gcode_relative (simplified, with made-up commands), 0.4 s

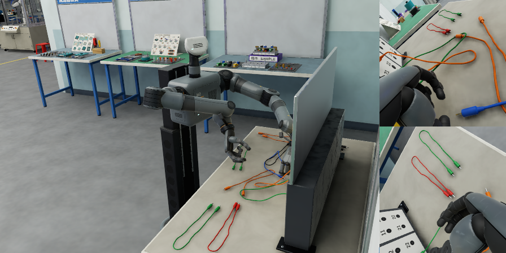R 545 -240 204, 97 5 -24, -17 -55 -81, 36, tips 17 20 124, 26 73 125, 6 73 125, -13 40 67. L 647 -35 36, 0 1 -100, -16 99 1, 14, tips 17 -25 108, 26 -68 109, 6 -43 75, -13 -40 67. Base. Camera 1330 -1381 921, -64 66 -39, 73 68 -6

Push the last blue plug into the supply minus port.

T1 G91 G1 X0.0 Y0.0 Z0.0 A0.0 B0.0 C0.0 S36.5
T2 G91 G1 X-20.2 Y6.0 Z-39.5 A0.0 B-0.5 C-0.8 S14.6
